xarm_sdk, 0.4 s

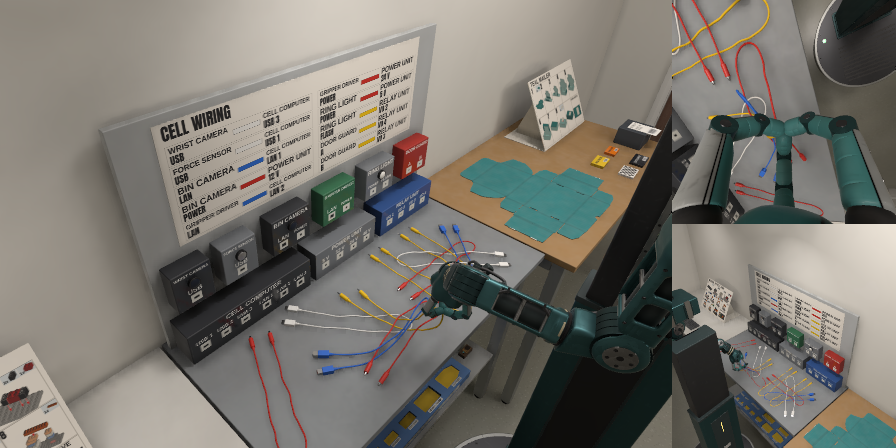R 54 -351 136, -17 -16 -97, 79 57 -23, 0, tips 0 -7 137, 7 4 138, -8 4 137. Base. Camera 803 -62 976, -61 -51 -61, -64 77 1
arm.set_servo_cartesian([54.1, -351.4, 135.9, -166.6, 1.6, 126.0])
arm.set_gripper_position(0)
arm.move_thumb(0.0, -6.9, 137.3)
arm.move_index(7.2, 4.1, 137.9)
arm.move_middle(-7.5, 4.3, 137.3)
base.move(0.0, 0.0, 0.0)

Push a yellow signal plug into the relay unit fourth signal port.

arm.set_servo_cartesian([59.2, -363.8, 220.6, -154.8, 2.1, 125.9])
arm.set_gripper_position(27)
arm.move_thumb(0.0, 7.3, 125.8)
arm.move_index(-11.2, -6.5, 120.5)
arm.move_middle(10.6, -6.2, 121.0)
